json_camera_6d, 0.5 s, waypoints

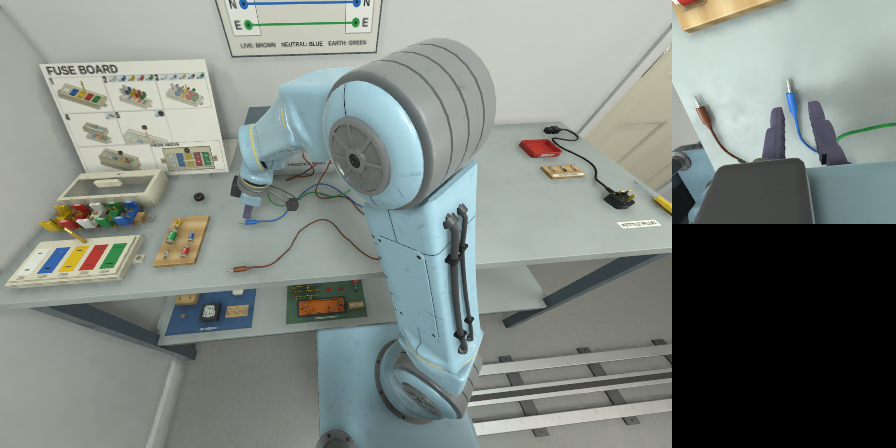R -216 -28 570, -42 59 69, -8 -78 63, 25. Camera 1331, 0 -62 -78
{"arm": {"position": [-0.216, -0.028, 0.570], "rotation": [-0.905, -0.210, -0.370, -0.076, -0.776, 0.626], "gripper": 0.025}}

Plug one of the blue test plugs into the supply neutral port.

{"arm": {"position": [-0.218, -0.006, 0.596], "rotation": [-0.914, -0.183, -0.362, -0.092, -0.776, 0.624], "gripper": 0.025}}
